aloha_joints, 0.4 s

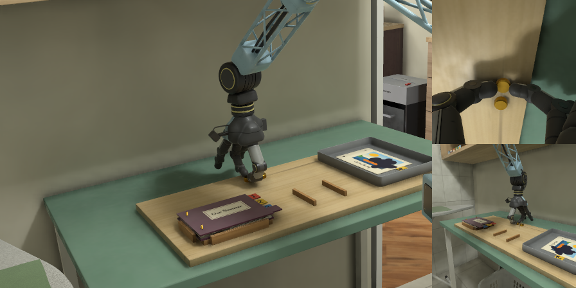R joints -44 50 -8 84 8 47 12, 661 483 27, 0 0 -100, 94 35 0, 17, tips 0 -23 158, 30 119 160, 0 18 160, -30 120 161. Torso joints 475. Camera -702 654 574, 95 -6 -31, -10 -99 -9
[-0.768, 0.866, -0.142, 1.464, 0.145, 0.827, 0.216, 0.11, 0.000, -0.023, 0.158, 0.030, 0.119, 0.160, 0.000, 0.018, 0.160, -0.030, 0.120, 0.161, 0.475]

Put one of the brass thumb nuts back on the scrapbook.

[-0.769, 0.848, -0.143, 1.464, 0.142, 0.844, 0.219, 0.02, 0.000, -0.019, 0.156, 0.030, 0.119, 0.160, 0.000, 0.014, 0.158, -0.030, 0.123, 0.159, 0.476]
